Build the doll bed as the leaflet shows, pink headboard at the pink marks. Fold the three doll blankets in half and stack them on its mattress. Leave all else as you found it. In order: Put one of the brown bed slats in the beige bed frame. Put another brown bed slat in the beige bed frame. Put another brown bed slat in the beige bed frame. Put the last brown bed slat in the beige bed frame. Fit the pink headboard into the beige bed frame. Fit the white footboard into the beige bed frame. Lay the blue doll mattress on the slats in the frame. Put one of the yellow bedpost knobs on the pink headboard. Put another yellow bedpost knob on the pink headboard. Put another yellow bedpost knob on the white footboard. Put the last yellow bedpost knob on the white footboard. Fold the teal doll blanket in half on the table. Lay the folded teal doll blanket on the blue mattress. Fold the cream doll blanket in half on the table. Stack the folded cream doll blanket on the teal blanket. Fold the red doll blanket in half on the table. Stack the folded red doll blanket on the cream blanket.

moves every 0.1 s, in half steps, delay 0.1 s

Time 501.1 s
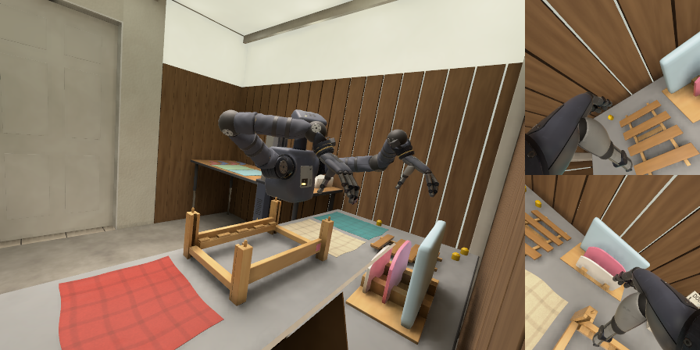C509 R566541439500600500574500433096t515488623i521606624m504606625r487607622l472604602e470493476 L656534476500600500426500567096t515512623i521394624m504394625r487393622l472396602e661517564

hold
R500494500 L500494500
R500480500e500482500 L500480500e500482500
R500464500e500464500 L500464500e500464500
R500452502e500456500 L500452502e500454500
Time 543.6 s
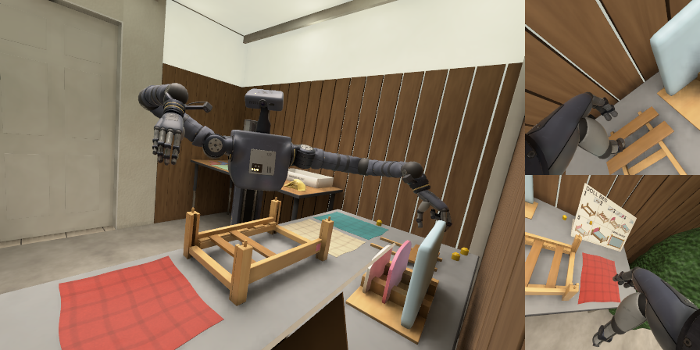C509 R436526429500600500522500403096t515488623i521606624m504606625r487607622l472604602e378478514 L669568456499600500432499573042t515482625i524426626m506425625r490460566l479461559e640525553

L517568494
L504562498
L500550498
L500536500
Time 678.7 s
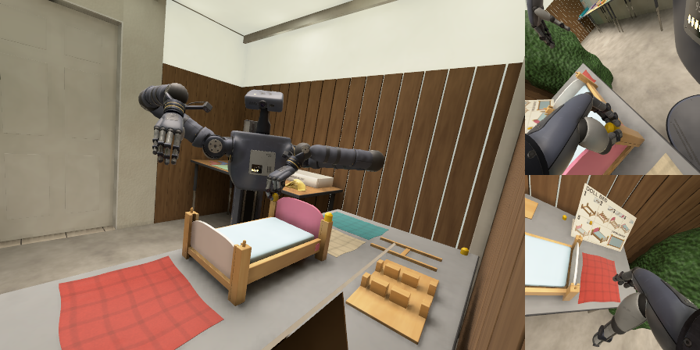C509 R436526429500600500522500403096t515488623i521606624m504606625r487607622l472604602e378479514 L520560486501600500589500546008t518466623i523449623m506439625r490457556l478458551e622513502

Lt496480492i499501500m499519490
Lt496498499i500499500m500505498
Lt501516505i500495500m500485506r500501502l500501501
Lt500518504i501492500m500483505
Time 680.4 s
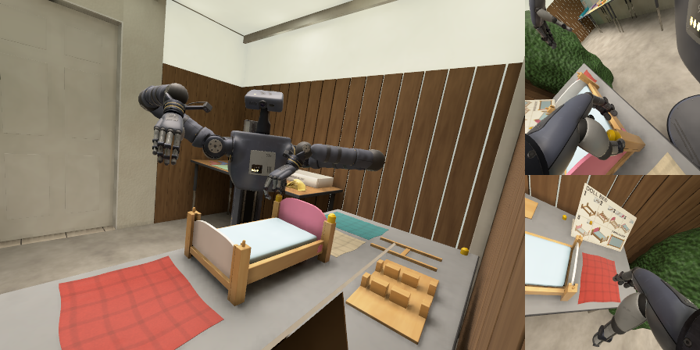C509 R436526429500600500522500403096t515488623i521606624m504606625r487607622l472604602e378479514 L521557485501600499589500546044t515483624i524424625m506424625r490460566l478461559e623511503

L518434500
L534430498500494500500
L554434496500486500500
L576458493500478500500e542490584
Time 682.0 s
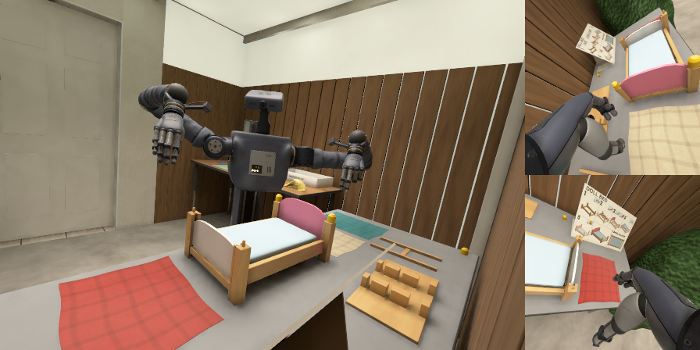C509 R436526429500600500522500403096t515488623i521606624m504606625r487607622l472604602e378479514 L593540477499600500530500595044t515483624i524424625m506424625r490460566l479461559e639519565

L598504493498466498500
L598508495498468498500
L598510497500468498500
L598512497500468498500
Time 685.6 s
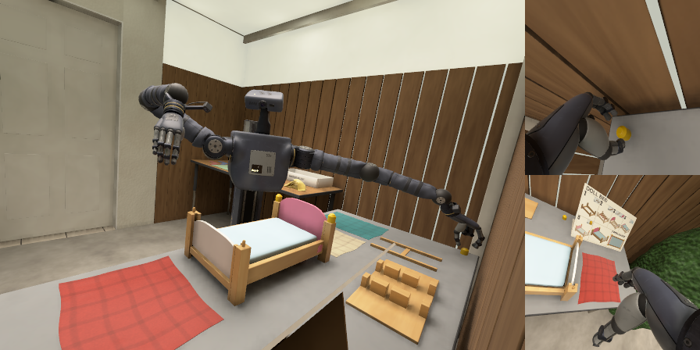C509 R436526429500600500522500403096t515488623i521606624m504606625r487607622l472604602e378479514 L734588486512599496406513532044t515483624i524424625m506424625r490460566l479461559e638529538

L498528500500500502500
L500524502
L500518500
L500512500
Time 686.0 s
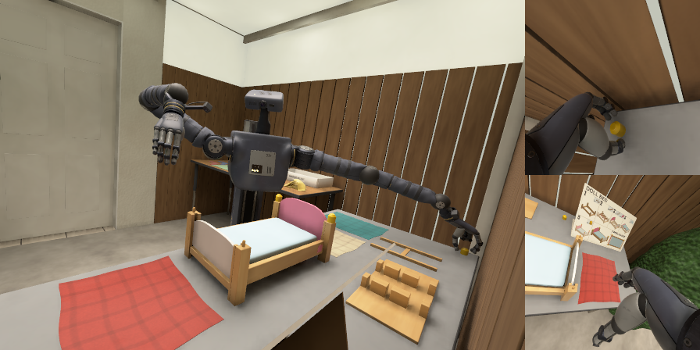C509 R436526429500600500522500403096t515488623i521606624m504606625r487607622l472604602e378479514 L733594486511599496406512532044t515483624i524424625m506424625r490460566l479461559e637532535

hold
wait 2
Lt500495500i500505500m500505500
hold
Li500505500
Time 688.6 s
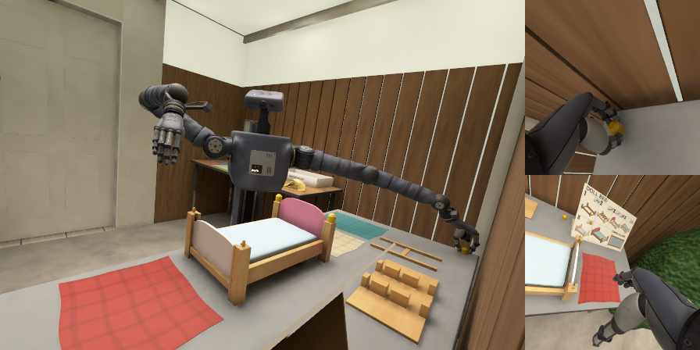C509 R436526429500600500522500403096t515488623i521606624m504606625r487607622l472604602e378479514 L733591486511599496406512532019t515472624i524439626m506439625r490460558l479460553e638529540

L476430501500502500500t501490498i499506498r499499499l500499499
L457426495500506502500
L440434487502510502500
L425448480502514502500t501488497r500499499l500499499
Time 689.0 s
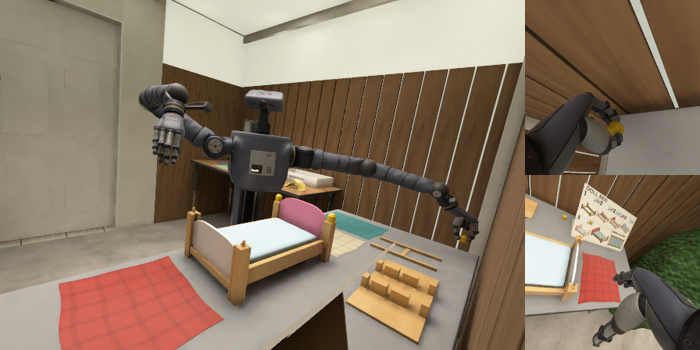C509 R436526429500600500522500403096t515488623i521606624m504606625r487607622l472604602e378479514 L725576486511599496407512534019t515472625i524439626m506439625r490459557l478459552e640523553

L416460473502518504500t501487496i499506498m500505498
L414468472502518504500t501486496i499507498r500498499
L414470470502518504500
L412472472503520506500
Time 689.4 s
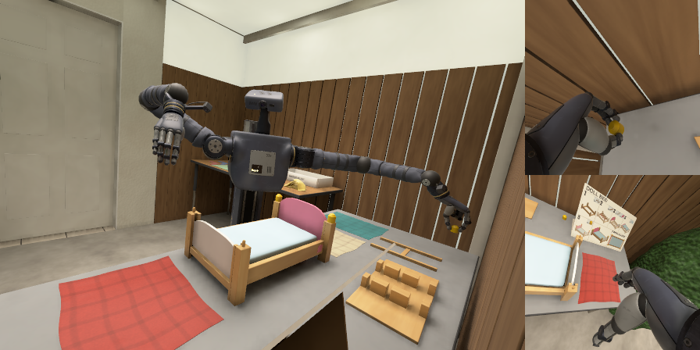C509 R436526429500600500522500403096t515488623i521606624m504606625r487607622l472604602e378479514 L708568480510599496412510545018t515472624i524439626m506439625r490457556l478458551e639521563

L412472472503520506500t501487497
L412470470502518504500
L412470470502518504500
L412470470503520506500
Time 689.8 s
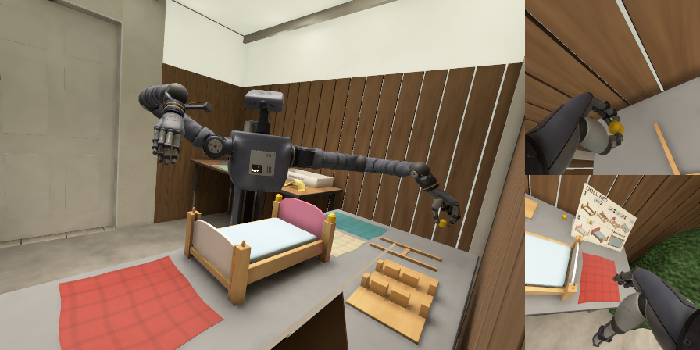C509 R436526429500600500522500403096t515488623i521606624m504606625r487607622l472604602e378479514 L689561474507600497418508557018t515472624i524439626m506439625r490457556l478458551e639521566

L412472472503520506500
L412470472502518504500
L412472472502518504500
L412472470502518504500
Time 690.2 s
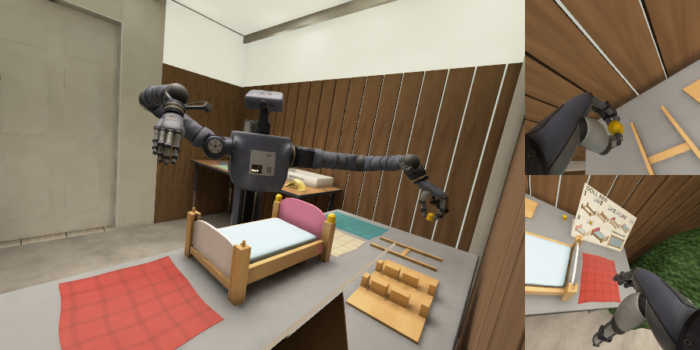C509 R436526429500600500522500403096t515488623i521606624m504606625r487607622l472604602e378479514 L669554468505600498427505568018t515472624i524439626m506439625r490457556l478458551e639520565

L414472472502518504500
L412474472502518504500t501491498i499505498m500503499
Re500500500 L410478472502518504500e503488473
L410480472500518504500
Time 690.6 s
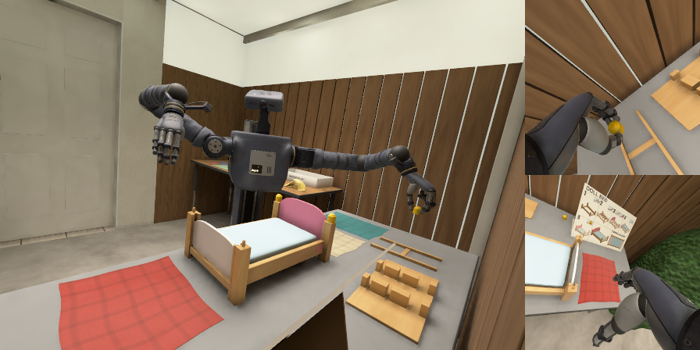C509 R436526429500600500522500403096t515488623i521606624m504606625r487607622l472604602e378479514 L650549462502600499437502578019t515472624i524439626m506439625r490457556l478458551e639519559

L410478472500518502500
L410486472502518502500
L410486472502518502500
L408488474502516502500
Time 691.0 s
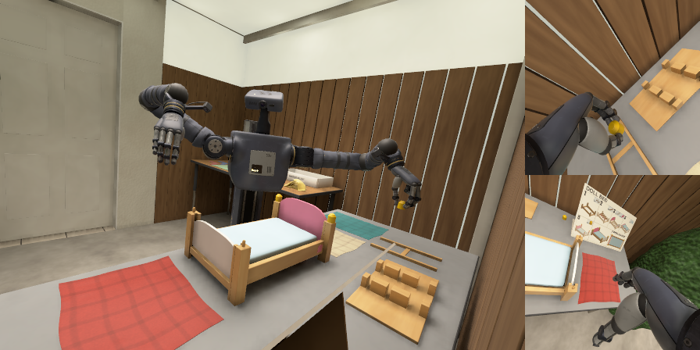C509 R436526429500600500522500403096t515488623i521606624m504606625r487607622l472604602e378479514 L630545455501600499448501585019t515472625i524439625m506439625r490457556l478458551e640517551

L408490474500516502500e497484454
L408494474500518502500e495482452
L408494472500518502500e492484447
L406496473500516500500e489486441
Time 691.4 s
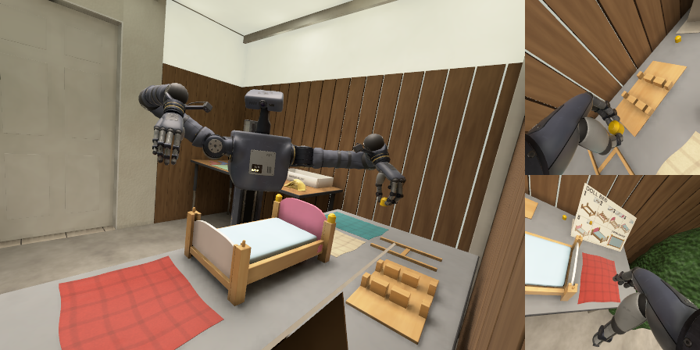C509 R436526429500600500522500403096t515488623i521606624m504606625r487607622l472604602e378479514 L610543450500600500460500591019t515472625i524439625m506439625r490457556l478458551e638513540

L406498474500516500500e485486437
L408498474500516500500e483486438
L408500474500516502500e479484436
L406500474500516502500
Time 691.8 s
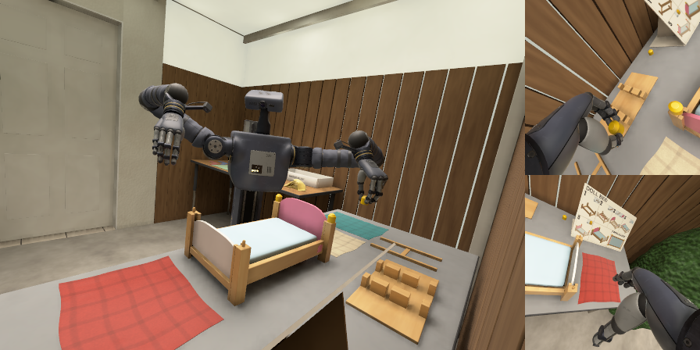C509 R436526429500600500522500403096t515488623i521606624m504606625r487607622l472604602e378479514 L590542444500600500471500596019t515472625i524439625m506439625r490457556l478458551e634510525

L406500474500516500500
L408500474500516500500
L408500474500516500500
L408500474498516500500e456482437
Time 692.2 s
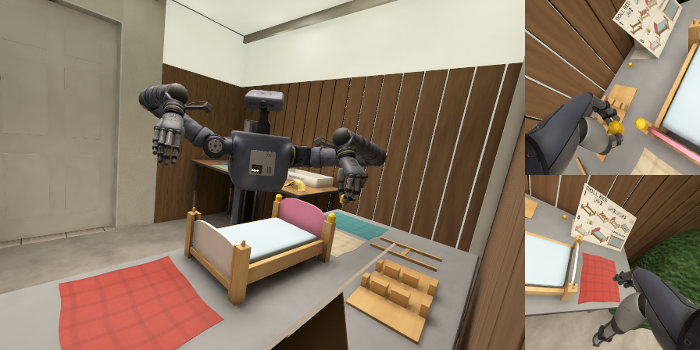C509 R436526429500600500522500403096t515488623i521606624m504606625r487607622l472604602e378479514 L569542438500600501483499599019t515472625i524439625m506439625r490457556l478458551e627508510

L415500478498516502500t502490498
L427498482500514502500
L446500486500510500500
L465500490
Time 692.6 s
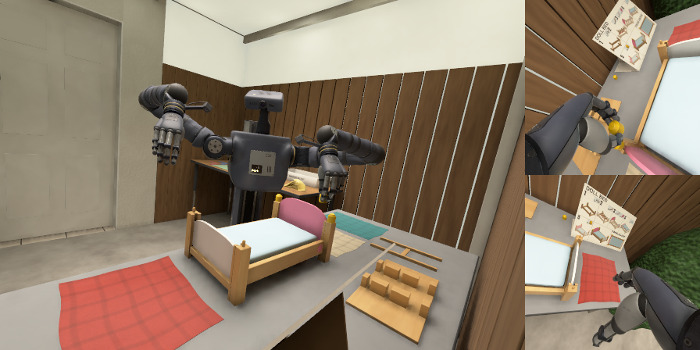C509 R435526429500600500522500403096t515488623i521606624m504606625r487607622l472604602e378479514 L552542434500600501494499600019t516472625i524438625m506439625r490457556l478458551e618505499

L481500494500502500500
hold
hold
L500500500498500502500
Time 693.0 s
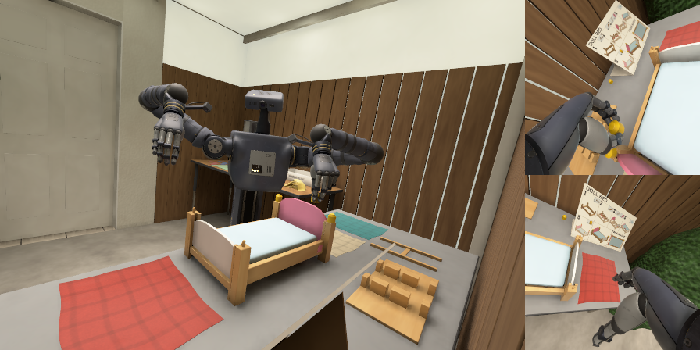C509 R436526429500600500522500403096t515488623i521606624m504606625r487607622l472604602e378479514 L548542433500600501495499600019t516472625i524438625m506439625r490457556l478458551e617505497

hold
L500500500500500500500
B500500497
B501500489
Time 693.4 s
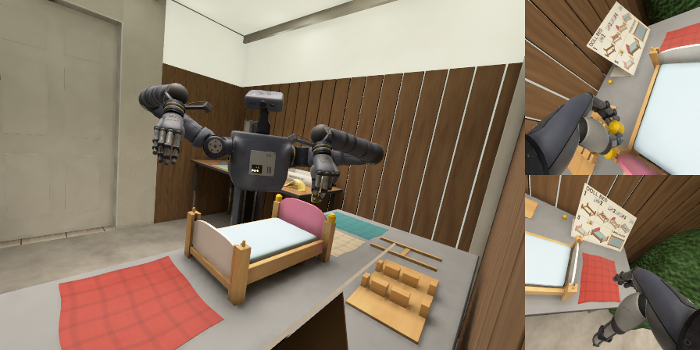C509 R436526429500600500522500403096t515488623i521606624m504606625r487607622l472604602e378479514 L548542432500600500495500600019t516472625i524438625m506439625r490457556l478458551e617505497

B502500476
R498500500 B503500463
R496500500 L496500498 B503500452
B504500443
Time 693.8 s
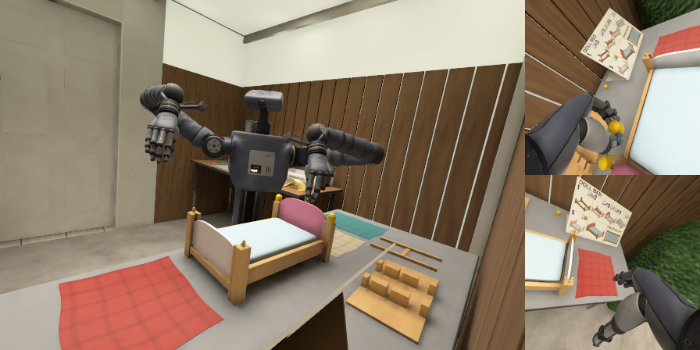C509 R425526433500600500514500401096t515488623i521606624m504606625r487607622l472604602e374479526 L538543428500600500504500600019t516472625i524438625m506439625r490457556l478458551e610505484

R498500502 B505500436
B506500430
R498500500 L498500500500502500500 B506500426
B506500423
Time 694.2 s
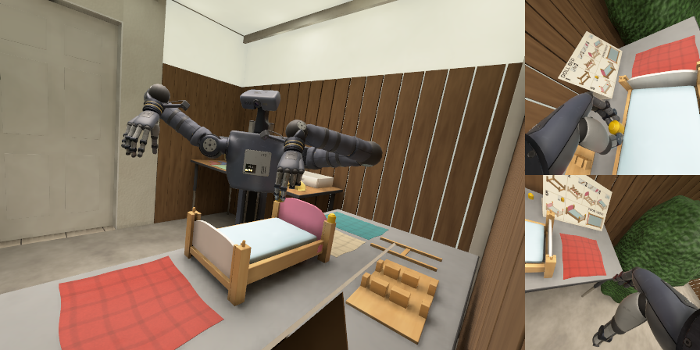C509 R402526448500600500494500400096t515488623i521606624m504606625r487607622l472604602e371479550 L511543420500600500524500597019t516472625i524438625m506439625r490457556l478458551e593505460

B505500423
R500500502 B505500426
B505500431
B505500437
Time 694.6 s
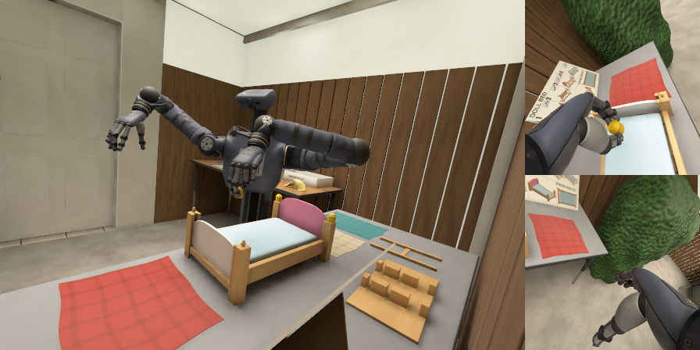C509 R380526471500600500472500404096t515488623i521606624m504606625r487607622l472604602e373479577 L480542419500600500546500589019t516472625i524438625m506439625r490457556l478458551e569505439

R502500498 L502500498 B505500445
B504500455
B503500466
L504500500 B501500479
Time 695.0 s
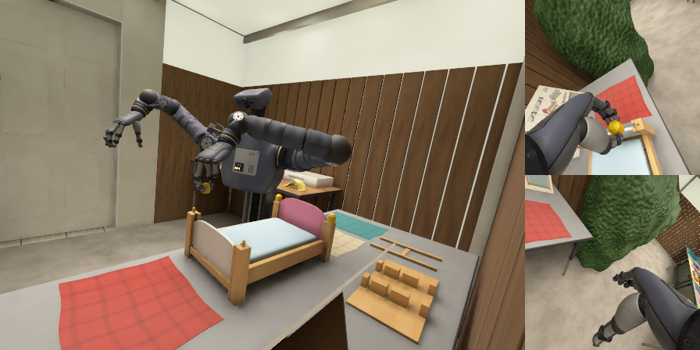C509 R368526488501600500457500410096t515488623i521606624m504606625r487607622l472604602e377479593 L459543421500600500559500581019t516472625i524438625m506439625r490457556l478458551e552505429

R502498498 B501500491
R504498498 L504500500500498500500
hold
R500502498
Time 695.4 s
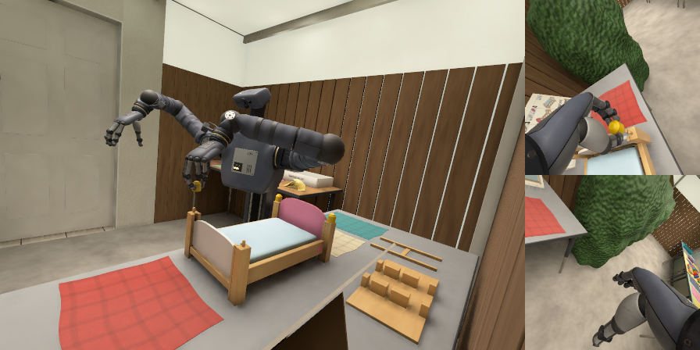C509 R367526491500600500454500411096t515488623i521606624m504606625r487607622l472604602e378479594 L456543422500600500561500579019t516472625i524438625m506439625r490457556l478458551e550505428

L500498502t500490497
hold
hold
hold
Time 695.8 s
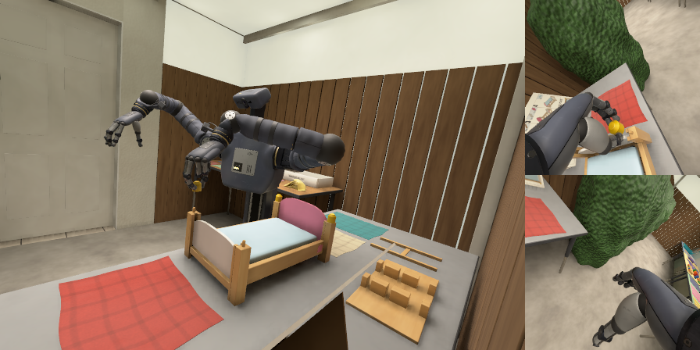C509 R367526491500600500455500411096t515488623i521606624m504606625r487607622l472604602e378479594 L456542422500600500561500580019t515472624i524438625m506438625r490457556l478458551e550505428

L500504500
L500508500
L500516500498500502500
L500520500498500504500
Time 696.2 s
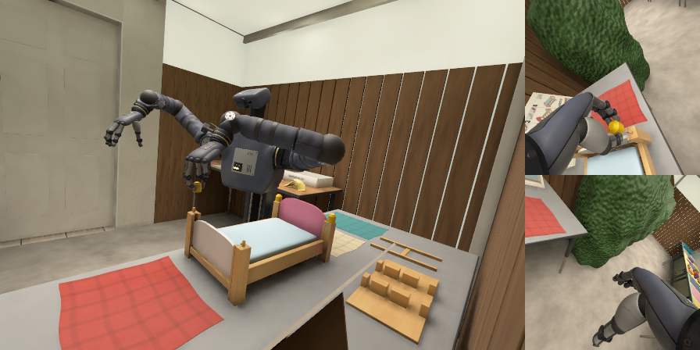C509 R367526491500600500455500411096t515488623i521606624m504606625r487607622l472604602e378479594 L456544422500600500560500580019t515472624i524438625m506438625r490457556l478458551e551506428

L500524498
L498526498498502504500
L498528500498502504500
L500528500498500504500
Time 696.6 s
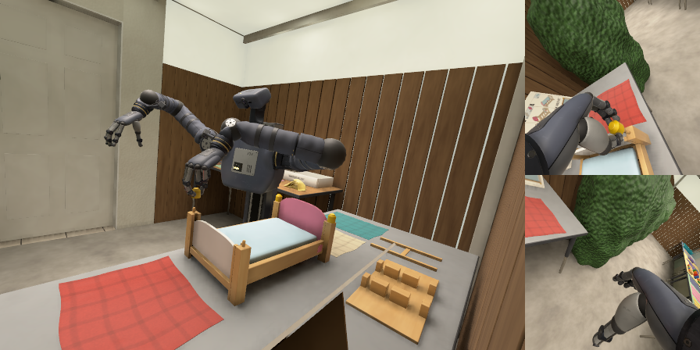C509 R367526491500600500455500411096t515488623i521606624m504606625r487607622l472604602e378479594 L455549422497600499561503579019t515472624i524438625m506438625r490457556l478458551e552510427

L500528498
L500528500500500502500
L500524500
L500520500
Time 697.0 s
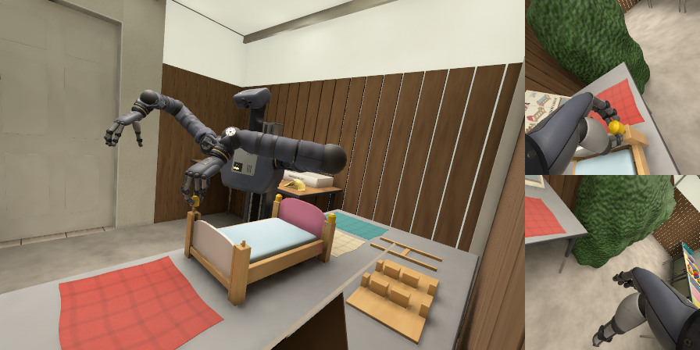C509 R367526491500600500455500411096t515488623i521606624m504606625r487607622l472604602e378479594 L455555422495600499561504579019t515472624i524438625m506438625r490457556l478458551e553513427

L500512500
L500508500
hold
hold
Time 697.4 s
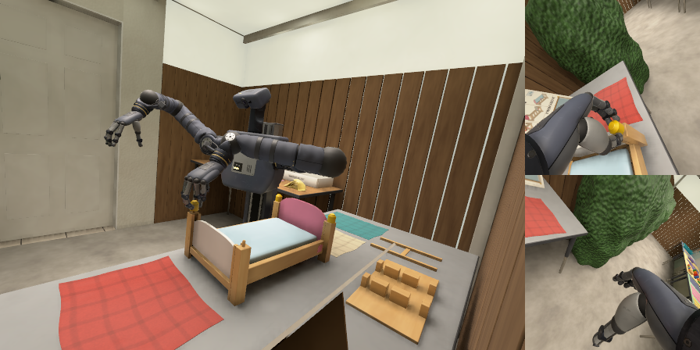C509 R367526491500600500455500411096t515488623i521606624m504606625r487607622l472604602e378479594 L455558422495600499561504579019t515472624i524438625m506438625r490457556l478458551e553515427

hold
L500502500
L500504500
L500508500
L502510498
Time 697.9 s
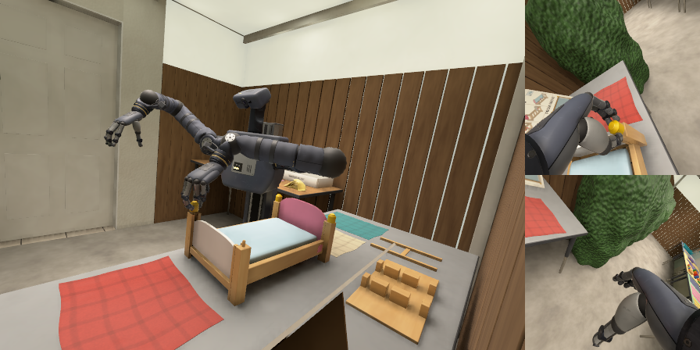C509 R367526491500600500455500411096t515488623i521606624m504606625r487607622l472604602e378479594 L455558422495600499561504579019t515472624i524438625m506438625r490457556l478458551e553515427

L502508498
L500506498
L500506498t501489498
L500506498t502487497m499504499
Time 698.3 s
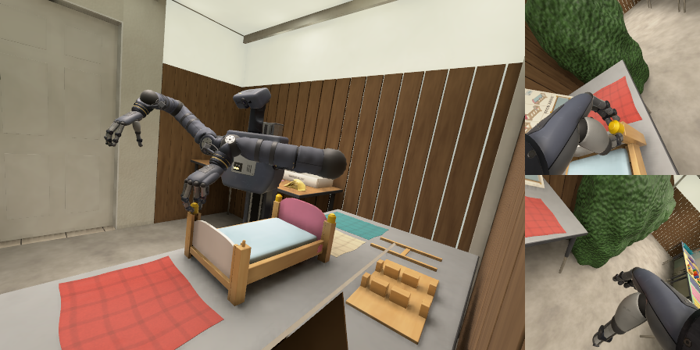C509 R367526491500600500455500411096t515488623i521606624m504606625r487607622l472604602e378479594 L455560422495600499561504579019t516472624i524439625m506439625r490457556l478458551e553516427

Lt502486496i499506498
L500506498
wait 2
Lt501490498i499505499m500503499
Lt500497500i500502500m500501500
Lt500501500i500499500m500499500
Lt500502500i500498500m500498500
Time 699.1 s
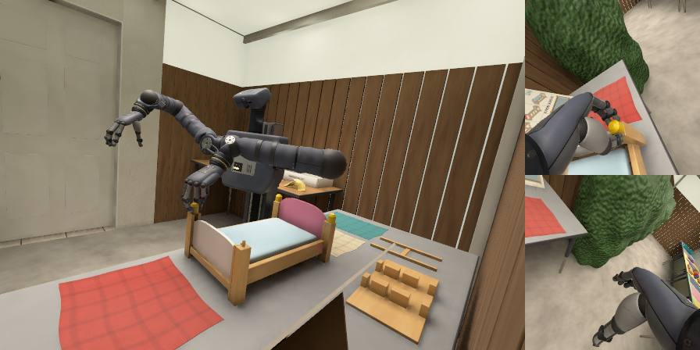C509 R367526491500600500455500411096t515488623i521606624m504606625r487607622l472604602e378479594 L455560422495600499561504579020t516473625i525438626m505439625r490457556l478458551e553516427

L500502500t500503500i500496500m500496500
Lt500504500i500495500m500495500
Lt500510500i500488500m500487500r500502504l500502504
Lt500507500i499489500r500501503l500501503
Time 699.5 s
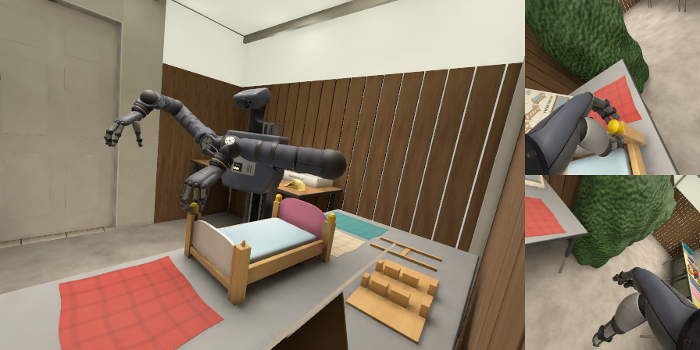C509 R367526491500600500455500411096t515488623i521606624m504606625r487607622l472604602e378479594 L455560422495600499561504579032t515478625i525431626m505432625r490457557l478459551e553516427

Lm501492500r500502506l501502506
Lm501497500l500500503
L500500500r500500504l500500503
Lr500500502l500500502
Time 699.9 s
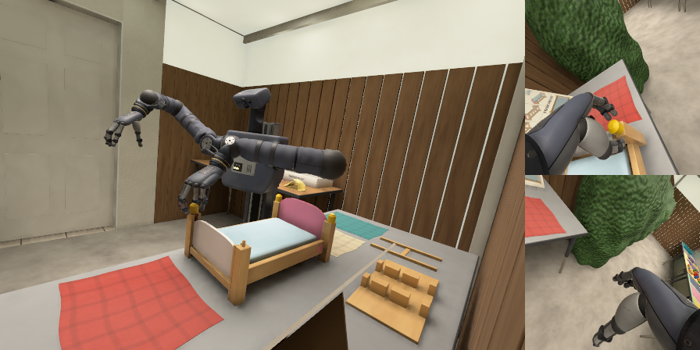C509 R367526491500600500455500411096t515488623i521606624m504606625r487607622l472604602e378479594 L455560421495600499561504579044t515483624i524423626m506424625r490459563l478460557e553516427

Lr500500502
Lr500500502
Lr500500502l501500501
Lr500501501
Lr500501501
L500498500l500501501
L500486500e500484502
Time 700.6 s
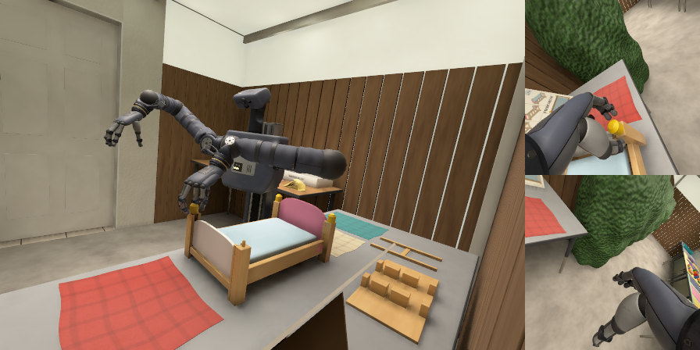C509 R367526491500600500455500411096t515488623i521606624m504606625r487607622l472604602e378479594 L455560421495600499561504579044t515483624i524423626m506424625r490460566l479460559e553516427

L500470500
L502450500
L506436497500498500500
L529438487500494500500
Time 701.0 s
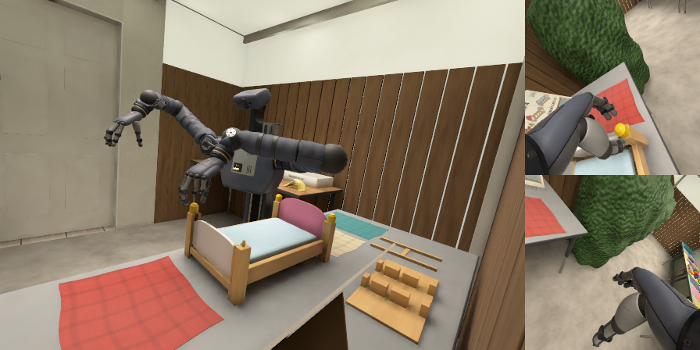C509 R367526491500600500455500411096t515488623i521606624m504606625r487607622l472604602e378479594 L456550421495600498560504580044t515483624i524423626m506424625r490460566l479461560e553510427

L553448474500488498500
L574468463502482498500
L582488460502482498500e567498519
L584500458502482498500e571502522
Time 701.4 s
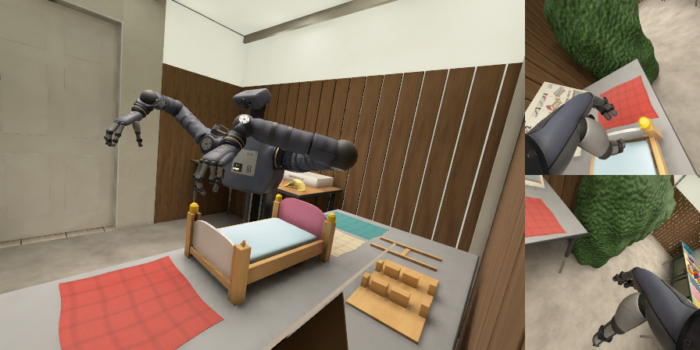C509 R367526491500600500455500411096t515488623i521606624m504606625r487607622l472604602e378479594 L470543414496600499551503586044t515483624i524423626m506424625r490460566l479461560e565508431

L584502458502480498500
L586502458500480498500
L586500458500480498500
L584500458502480498500
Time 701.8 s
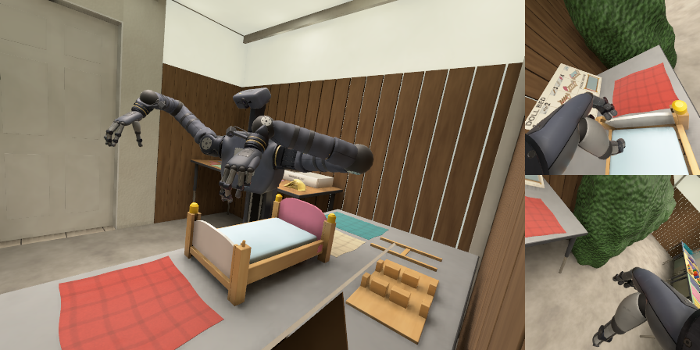C509 R367526491500600500455500411096t515488623i521606624m504606625r487607622l472604602e378479594 L489543405497600499538502593044t515483624i524423626m506424625r490460566l479461560e579511436

L584502458502480498500
L584504456502480498500e548508531
L583506454500480498500e544506531
L581508452500480498500e537510528
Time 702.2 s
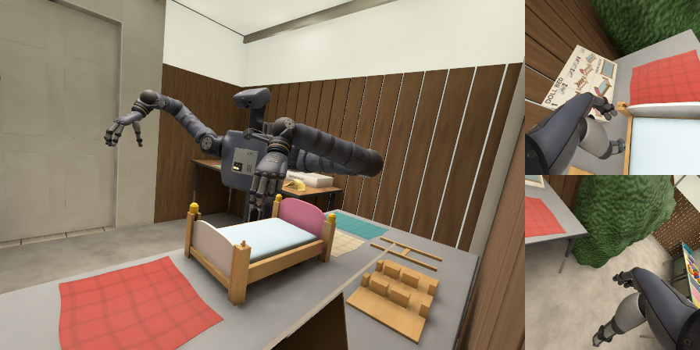C509 R367526491500600500455500411096t515488623i521606624m504606625r487607622l472604602e378479594 L508544395498600499523501597044t515483624i524423626m506424625r490460566l479461560e590513443

L579512453500480498500e533510526
L577518449502482498500
L574522445500484498500
L572526443500484498500
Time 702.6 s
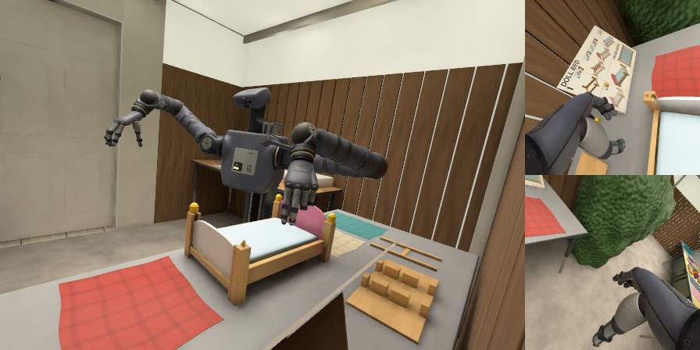C509 R367526491500600500455500411096t515488623i521606624m504606625r487607622l472604602e378479594 L525548384500600500510500600044t515483624i524423626m506424625r490460566l479461560e596515448

L568530444500482500500
L564534442500484500500
L562538441500486500500
L559540439498486500500
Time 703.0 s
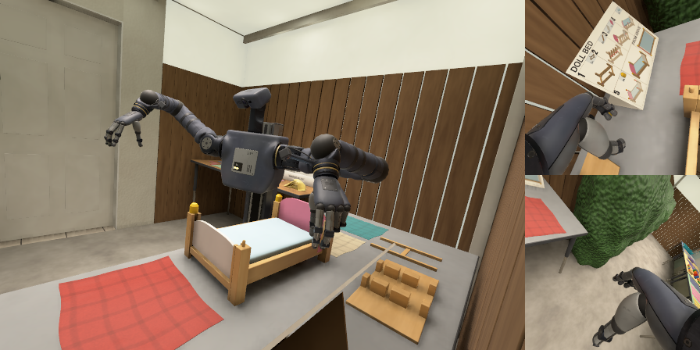C509 R367526491500600500455500411096t515488623i521606624m504606625r487607622l472604602e378479594 L539555372499600501498499600044t515483624i524423626m506424625r490460566l479461560e598518450

L555544437498486498500
L553546438500486498500
L553546438500486500500e484504488
L553546438498486500500e482504484
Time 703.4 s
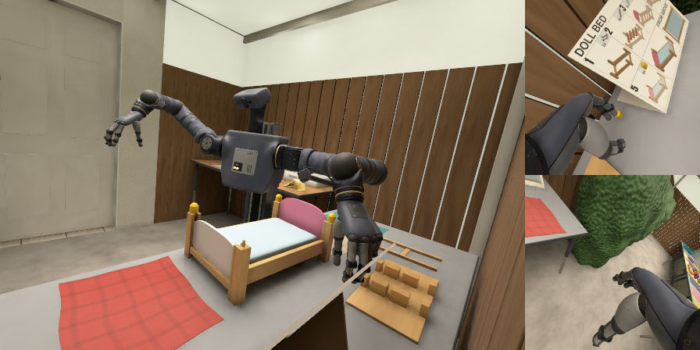C509 R367526491500600500455500411096t515488623i521606624m504606625r487607622l472604602e378479594 L551565358500600501487499599044t515483624i524423626m506424625r490460566l479461560e596520448

L549546438498488500500e477510478
L537554437498490500500e466514470
L523562439498492500500e458514467
L504560449
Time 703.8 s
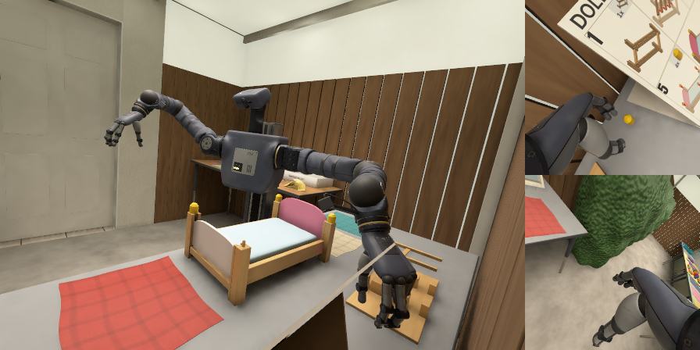C509 R367526491500600500455500411096t515488623i521606624m504606625r487607622l472604602e378479594 L560577344499600501479499598044t515483624i524423626m506424625r490460566l479461560e589522442

L492550463498498498500
L487536475
L490522485
L495510493
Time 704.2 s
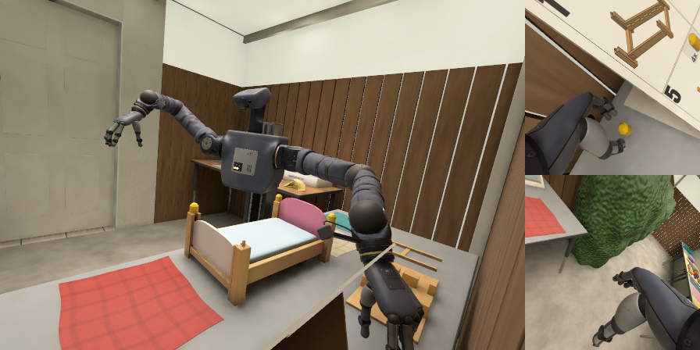C509 R367526491500600500455500411096t515488623i521606624m504606625r487607622l472604602e378479594 L559585338500600500479500598044t515483624i524423626m506424625r490460566l479461560e582526437

hold
hold
hold
L500506500
L502514500
